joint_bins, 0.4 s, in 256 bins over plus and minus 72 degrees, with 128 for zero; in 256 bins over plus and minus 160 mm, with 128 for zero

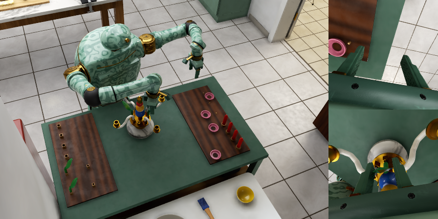R joints 131 12 -93 85 -105 114 -10, 516 -7 181, 0 1 -100, 71 -70 0, 34. L joints 114 87 -78 125 -128 135 -116, 394 398 123, 0 0 -100, -96 27 0, 70. Torso joints 177. Base. Camera 1358 -664 1509, -47 41 -78, 62 79 4

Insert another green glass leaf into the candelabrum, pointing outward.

126 128 128 129 127 126 129 58 128 128 128 128 128 128 128 163 128 128 128 128
